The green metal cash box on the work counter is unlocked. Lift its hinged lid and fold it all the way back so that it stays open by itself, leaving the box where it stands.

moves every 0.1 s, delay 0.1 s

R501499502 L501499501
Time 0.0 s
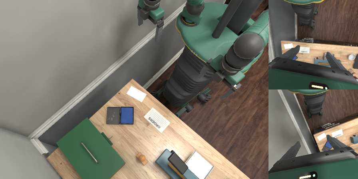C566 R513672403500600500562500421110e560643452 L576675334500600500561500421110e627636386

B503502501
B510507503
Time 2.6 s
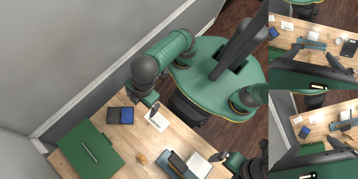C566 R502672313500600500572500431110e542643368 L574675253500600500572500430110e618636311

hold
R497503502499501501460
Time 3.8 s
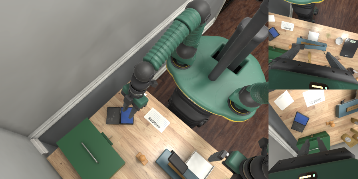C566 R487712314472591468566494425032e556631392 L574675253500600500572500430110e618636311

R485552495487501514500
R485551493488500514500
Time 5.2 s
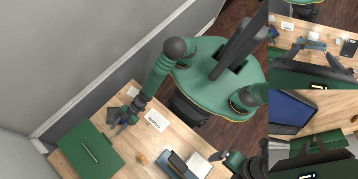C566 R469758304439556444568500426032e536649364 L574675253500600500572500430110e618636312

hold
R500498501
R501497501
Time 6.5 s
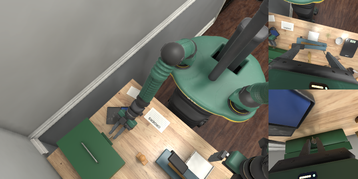C566 R464762298439556444568501427024e532655359 L574675253500600500572500430110e618636312

R497502497
hold
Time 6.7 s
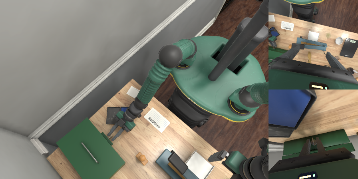C566 R463764297439556444568500427024e532656358 L574675253500600500572500430110e618636312

hold
R500498501500500500484
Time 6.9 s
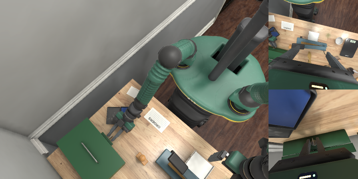C566 R463764296439556444568500427024e532656358 L574675253500600500572500430110e618636312

hold
hold
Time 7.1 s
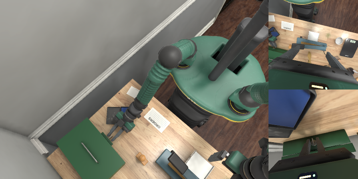C566 R463764296439556444568500427013e532656358 L574675253500600500572500430110e618636312

hold
hold
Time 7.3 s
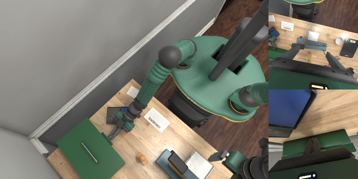C566 R463764296439556444568500427007e532656358 L574675253500600500572500430110e618636312

R501499501503497504500
R501499501508492508500
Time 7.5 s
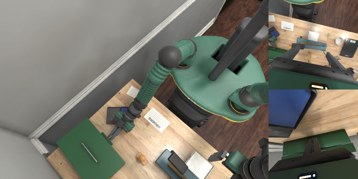C566 R463764296439555443569503428007e532656358 L574675253500600500572500430110e618636312

R501498501516485515500
R501498501523480521500
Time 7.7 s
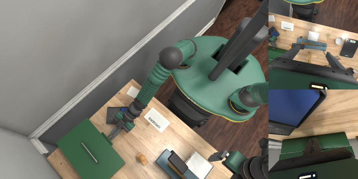C566 R463764296439556443575517436008e534656356 L574675253500600500572500430110e618636312

R501498501526477524500
R501498500527476524497
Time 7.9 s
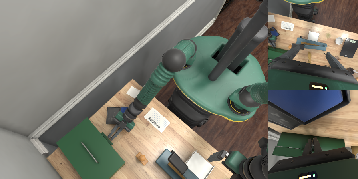C566 R463764297439556444579541454010e538657353 L574675253500600500572500430110e618636312

R502498500522479520500
R502498500516484516500
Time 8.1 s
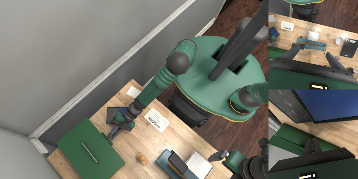C566 R462764297438556445577558473011e541658351 L574675254500600500572500430110e618636312

R502498499510489510500
R502499499505492505510
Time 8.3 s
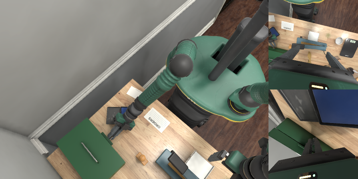C566 R462764297437556446573566483012e543658349 L574675253500600500572500430110e618636312

R502499499502494502506
hold
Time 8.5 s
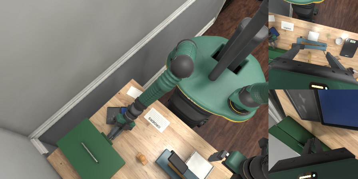C566 R463764296438556444573567486021e543659349 L574675253500600500572500430110e618636312

hold
hold
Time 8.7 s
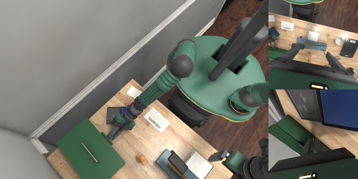C566 R463764296439556444573567487018e543659349 L574675253500600500572500430110e618636312

hold
hold
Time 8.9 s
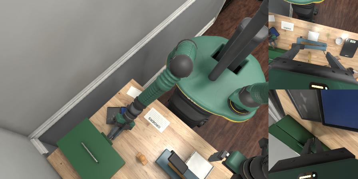C566 R463764296439556443573567488018e542658349 L574675253500600500572500430110e618636312

R501498501491508492504
R501498501482517483510
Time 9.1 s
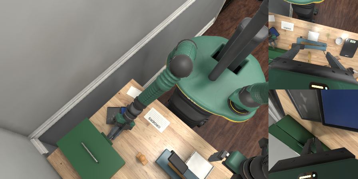C566 R463764296439556443575563482022e542658350 L574675253500600500572500430110e618636312

R500499501474524476500
R499498501470526473504
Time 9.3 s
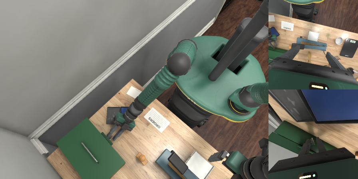C566 R463764296439556444579545458028e538657353 L574675253500600500572500430110e618636312

R496494499475521478500
R494489496482514486500
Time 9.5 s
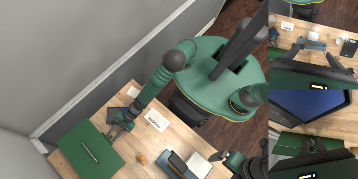C566 R462763296439555443576521438032e534656356 L574675253500600500572500430110e618636312

R495487495486510490500
R497488497487509492500
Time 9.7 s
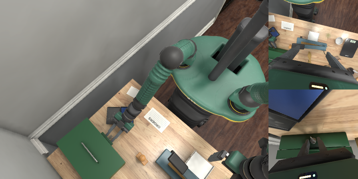C566 R461761295439554442572508431032e533655358 L574675253500600500572500430110e618636312

R499487499490506497500
R500485501494502502500
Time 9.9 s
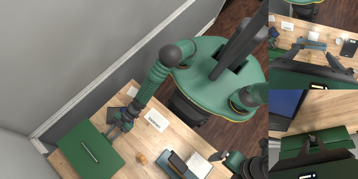C566 R460758294437551442568501427032e532655359 L574675253500600500572500430110e618636312

R501481500496500503500
R500476500497499503500
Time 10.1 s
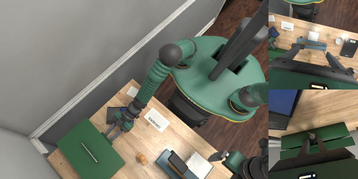C566 R460755294436549440568500427032e533653360 L574675253500600500572500430110e618636312

R499469499497499504500
R497464497496500505486
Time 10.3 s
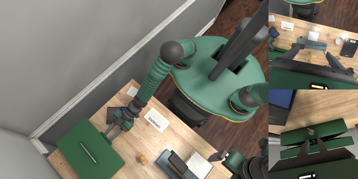C566 R460750294435546439569500427032e534651363 L574675253500600500572500430110e618636312

R494460494495500505500
R491458490495500505500
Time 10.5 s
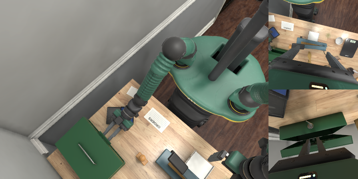C566 R458742293434542438568500427018e536648365 L574675254500600500572500430110e618636312

R487458487495500506500
R484458484494500506500
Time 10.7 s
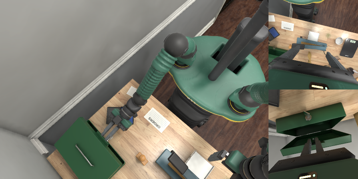C566 R456733290432537436568500427018e537646366 L574675254500600500572500430110e618636312

R481460482494500506500
R478463480494500506500
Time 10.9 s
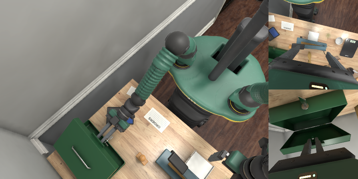C566 R452725286431531435569500427018e538646367 L574675253500600500572500430110e618636312

R477468479495500506500
R477472478495500506500
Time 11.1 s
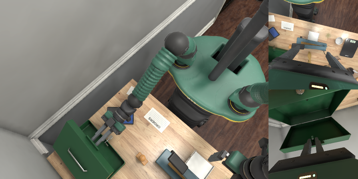C566 R447718281430526434569500427018e536647366 L574675253500600500572500430110e618636312

R479479480495500505500
R482484484496500504500
